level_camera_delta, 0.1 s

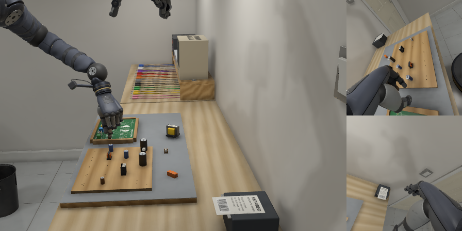R -73 57 814, 0 100 0, 96 0 -27, 96, tips 15 -12 123, 21 106 124, 4 106 125, -13 107 122, -28 104 102. L -245 505 1241, -1 100 2, -52 -2 86, 12, tips 15 -28 124, 15 -66 126, 6 -44 72, -10 -41 64, -22 -40 57. Camera 585, -1 34 94, 100 2 0

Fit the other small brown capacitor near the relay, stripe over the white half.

R501501500500500500500 L506499444499531500501t500500500i500500500m500500502r500500501l500500501
